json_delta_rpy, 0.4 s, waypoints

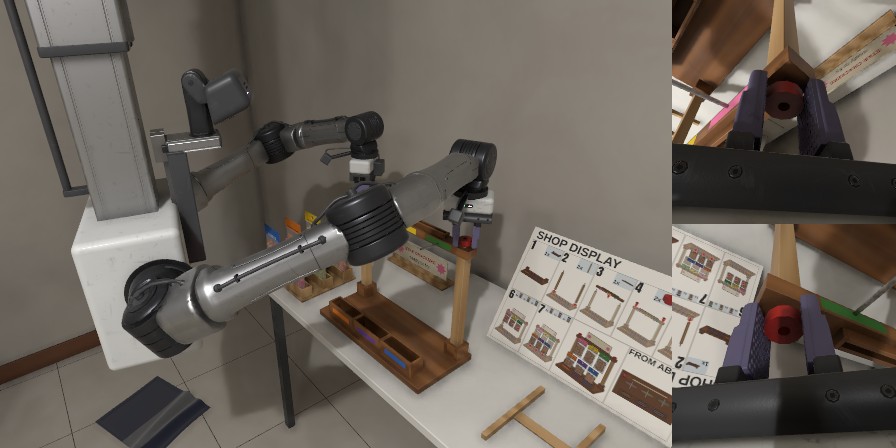R 644 -192 328, 0 0 -100, -81 59 0, 27. L 546 123 328, 0 0 -100, 63 77 0, 27. Camera 120 -941 801, 27 86 -44, 94 -32 -4

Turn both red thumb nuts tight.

{"right": {"position": {"x": 0.8, "y": -0.3, "z": 0.0}, "rotation": {"roll": 0.0, "pitch": 0.0, "yaw": 0.1}, "grip": 0.44}, "left": {"position": {"x": -0.3, "y": 0.7, "z": 0.0}, "rotation": {"roll": -0.1, "pitch": 0.0, "yaw": 0.1}, "grip": 0.44}}
